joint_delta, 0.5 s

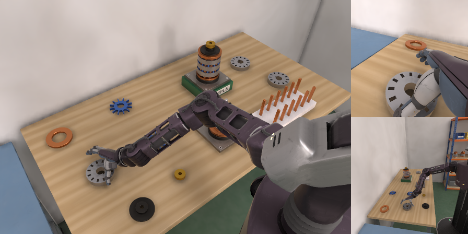R joints 67 44 -104 82 2 -34 141, 624 -179 39, 39 46 -80, 86 -49 13, 81, tips 13 -31 90, 18 110 89, 3 111 91, -11 111 88, -26 105 69. Torso joints 712. Base. Camera 151 238 891, 27 -64 -72, -92 -39 0

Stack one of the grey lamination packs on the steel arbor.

R462482519458460516522500t500500500i500500500m500500499r500500500l500501500 B500500500
